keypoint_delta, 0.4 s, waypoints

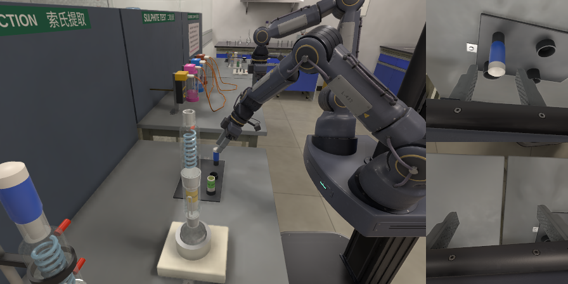R 196 293 1022, 0 100 0, 1 0 -100, 110. L 33 464 825, -50 86 -1, 2 0 -100, 53. Camera 561, 1 48 88, 100 -1 0

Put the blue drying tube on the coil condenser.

R500500500500500500500501500 L486525499500500500500500500
